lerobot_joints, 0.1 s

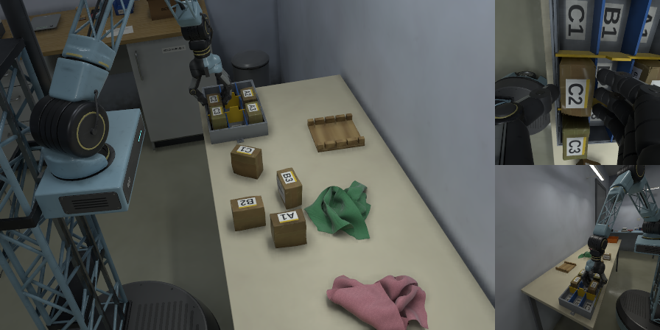R joints -60 43 7 105 -18 30 74, 356 598 93, 9 2 -100, 99 11 9, 52, tips 0 -39 176, 30 36 178, 0 36 178, -30 36 178. Torso joints 557. Camera 502 -1017 1019, -3 79 -61, 100 -4 -9
{"j1.pos": -60.4, "j2.pos": 42.7, "j3.pos": 6.6, "j4.pos": 105.3, "j5.pos": -17.7, "j6.pos": 30.3, "j7.pos": 73.8, "grip.pos": 34, "thumb_x.pos": 0.0, "thumb_y.pos": -39.4, "thumb_z.pos": 176.0, "index_x.pos": 30.3, "index_y.pos": 36.0, "index_z.pos": 178.1, "middle_x.pos": 0.0, "middle_y.pos": 36.1, "middle_z.pos": 178.4, "ring_x.pos": -30.3, "ring_y.pos": 36.2, "ring_z.pos": 178.1, "t1.pos": 556.9}

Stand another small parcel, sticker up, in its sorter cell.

{"j1.pos": -59.0, "j2.pos": 40.9, "j3.pos": 8.1, "j4.pos": 105.7, "j5.pos": -18.5, "j6.pos": 31.9, "j7.pos": 74.2, "grip.pos": 35, "thumb_x.pos": 0.0, "thumb_y.pos": -40.4, "thumb_z.pos": 176.0, "index_x.pos": 30.3, "index_y.pos": 37.0, "index_z.pos": 178.1, "middle_x.pos": 0.0, "middle_y.pos": 37.1, "middle_z.pos": 178.4, "ring_x.pos": -30.3, "ring_y.pos": 37.2, "ring_z.pos": 178.1, "t1.pos": 556.4}
